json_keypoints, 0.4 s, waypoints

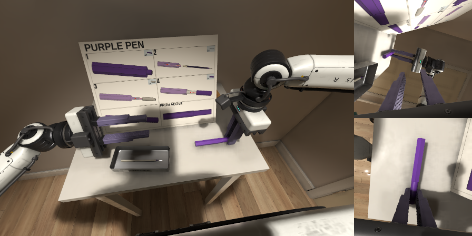R 371 -226 23, 0 0 -100, 100 1 0, 14. L 379 48 132, 0 -100 0, 41 0 91, 36. Base. Head -8 50. Camera 146 -11 433, 64 -9 -77, -14 -99 0
{"right": {"points": [370.4, -226.3, 142.8, 353.3, -226.0, 22.8, 387.8, -225.7, 22.8]}, "left": {"points": [379.9, 167.7, 131.5, 391.0, 47.7, 157.2, 367.8, 47.8, 105.9]}, "base": [0.0, 0.0, 0.000], "head": [-0.139, 0.874]}

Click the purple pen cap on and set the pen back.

{"right": {"points": [370.3, -226.7, 134.6, 348.2, -226.6, 14.6, 392.7, -226.1, 14.6]}, "left": {"points": [380.0, 167.9, 131.4, 391.1, 47.9, 157.1, 367.8, 47.9, 105.8]}, "base": [0.1, 0.1, 0.000]}
